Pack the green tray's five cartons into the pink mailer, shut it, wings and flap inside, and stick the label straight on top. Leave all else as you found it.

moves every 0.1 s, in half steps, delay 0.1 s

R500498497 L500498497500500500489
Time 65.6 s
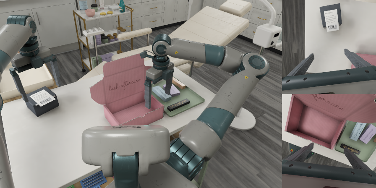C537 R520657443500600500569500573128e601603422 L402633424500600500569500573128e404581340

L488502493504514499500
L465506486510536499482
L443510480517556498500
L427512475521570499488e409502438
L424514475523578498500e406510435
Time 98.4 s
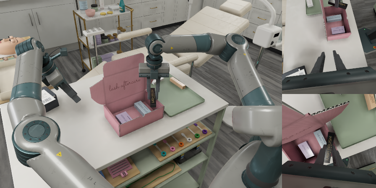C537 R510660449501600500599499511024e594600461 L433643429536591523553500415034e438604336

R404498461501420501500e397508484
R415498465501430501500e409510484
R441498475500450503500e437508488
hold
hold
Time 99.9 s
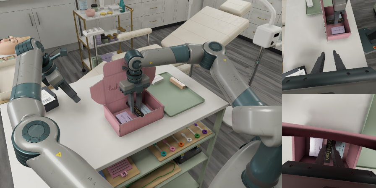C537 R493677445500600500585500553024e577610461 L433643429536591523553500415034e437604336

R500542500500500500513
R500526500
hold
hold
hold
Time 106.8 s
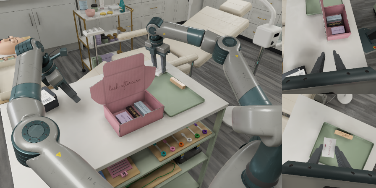C537 R527658511514598517575501434050e592603462 L433643429536591523553500415034e437604335

R536496346497444500500e600490499
R525498340496444498500e577494497
R507500338496446498500e545494496
R481500342496444498500e509490495
R444498358497440500500e468484495
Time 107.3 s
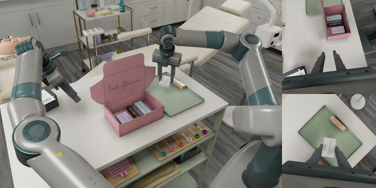C537 R532657478506598521596501471050e613600462 L433643429536591523553500415034e437604336

R412498374499436499500
R385500389499438499500
R370500397499440499500
R363500401499440501500e376490485
R363500401499440501500e376490479
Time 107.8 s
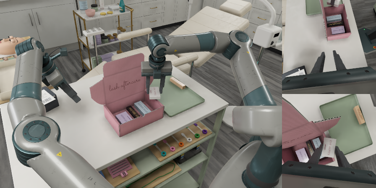C537 R511657455498598521599499513050e595596460 L433643429536591523553500415034e438604336

R363498401499440501500
R370498405499444501500
R381498414500450503500
R405498430500460503500
R441498454500474503500
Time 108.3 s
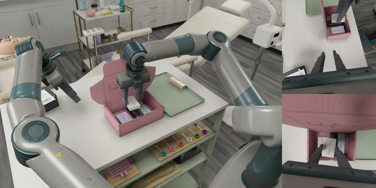C537 R486657437491598518588499548050e572595454 L432643428536591523553500415034e437604336

hold
hold
hold
hold
hold
hold
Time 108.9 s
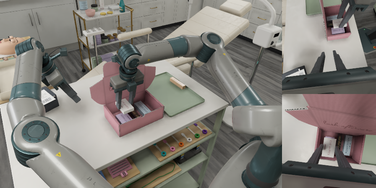C537 R482657434489598517585500553050e569596453 L432643428536591523553500415034e437604336

hold
R501498501
hold
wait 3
R503522497
R503546497e496520507
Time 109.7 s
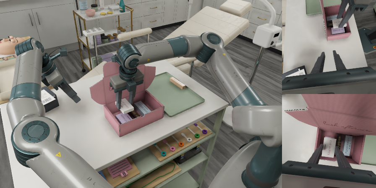C537 R482657435489598517585500553050e569596453 L433643428536591523553500415034e437604336

R504566499
R503572500
R501564499
R501554499
R501542499
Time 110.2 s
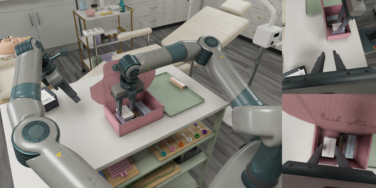C537 R482670435489598517585500553050e568602455 L433643428536591523553500415034e437604336

R501532499500500500513
R502520496
hold
hold
hold
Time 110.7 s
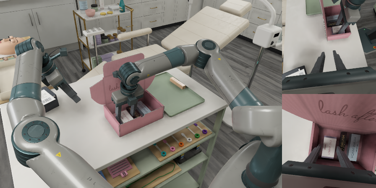C537 R482676435489598517585500553063e568605456 L433643428536591523553500415034e437604336

hold
R501468499
R503438500
R512410507
R529406517500500500497
R562428540497498497500e565472511
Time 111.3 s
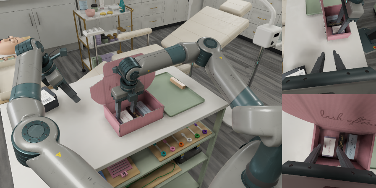C537 R483666435489598517585500553062e571600455 L432643428536591523553500415034e437604336

R597458563496498496500
R622482580493498496500
R634494588492498494496
R637496591492498494500
R637498591492498494500e631530523
